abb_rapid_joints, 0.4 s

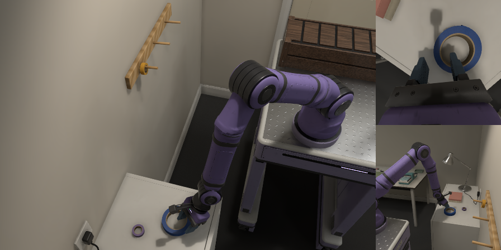R joints 45 51 8 112 31 -15 -30, 723 -481 861, 34 -35 -87, -69 -72 1, 48. Camera 1195 -327 2064, -60 -18 -78, -27 96 -1
MoveAbsJ [45.1,51.4,7.6,112.2,31.1,-14.9,-30.4], vmax, fine, tool0;
g_MoveTo 48.4;

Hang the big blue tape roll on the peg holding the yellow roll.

MoveAbsJ [45.5,55.2,7.7,108.5,29.8,-14.8,-30.5], vmax, fine, tool0;
